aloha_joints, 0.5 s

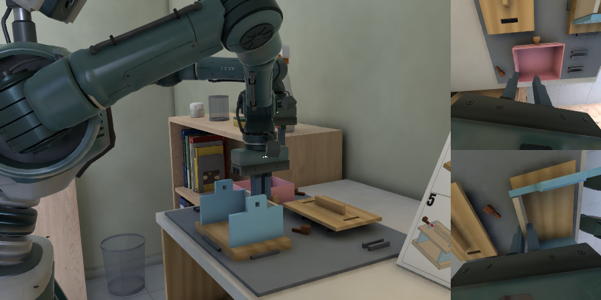R joints 115 14 -126 97 -66 60 150, 445 -51 70, 0 0 -100, -99 -14 0, 7. L joints 102 24 -102 72 -78 87 -53, 553 135 136, -1 0 -100, -99 16 1, 30. Torso joints 427. Base. Camera 122 -857 347, 29 94 -18, 95 -30 -4
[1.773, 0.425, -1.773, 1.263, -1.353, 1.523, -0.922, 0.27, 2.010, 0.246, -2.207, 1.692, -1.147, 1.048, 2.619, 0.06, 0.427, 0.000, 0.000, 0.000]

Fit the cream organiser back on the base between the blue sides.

[1.773, 0.425, -1.773, 1.264, -1.353, 1.523, -0.921, 0.27, 2.007, 0.245, -2.210, 1.696, -1.154, 1.041, 2.616, 0.17, 0.427, 0.000, 0.000, 0.000]
